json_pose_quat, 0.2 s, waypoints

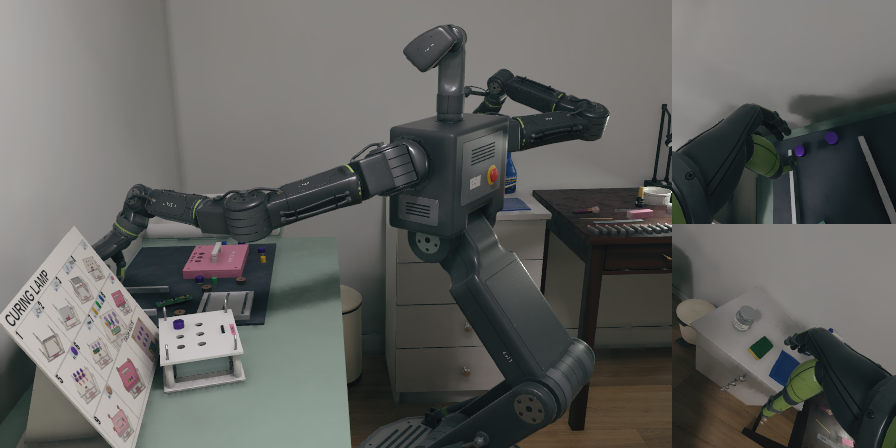R 220 -565 258, 2 -1 -100, 74 -67 2, 96, tips 15 -12 123, 21 106 124, 4 106 125, -13 107 122, -28 104 102. L 555 613 72, 0 0 -100, -52 -86 0, 33, tips 15 -23 124, 24 -71 126, 6 -70 126, -10 -40 66, -21 -39 59. Base. Camera -717 1343 661, 60 -74 -31, -78 -62 -2
{"right": {"position": [0.220, -0.565, 0.258], "rotation": [0.008, 0.913, 0.408, 0.006], "gripper": 0.096, "thumb": [0.015, -0.012, 0.123], "index": [0.021, 0.106, 0.124], "middle": [0.004, 0.106, 0.125], "ring": [-0.013, 0.107, 0.122], "little": [-0.028, 0.104, 0.102]}, "left": {"position": [0.555, 0.613, 0.072], "rotation": [0.001, -0.963, 0.269, -0.001], "gripper": 0.033, "thumb": [0.015, -0.023, 0.124], "index": [0.024, -0.071, 0.126], "middle": [0.006, -0.070, 0.126], "ring": [-0.010, -0.040, 0.066], "little": [-0.021, -0.039, 0.059]}, "base": [0.000, 0.000, 0.000]}

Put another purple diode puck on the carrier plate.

{"right": {"rotation": [0.008, 0.913, 0.408, 0.007]}, "left": {"position": [0.556, 0.613, 0.054], "rotation": [0.001, -0.965, 0.261, -0.001]}}
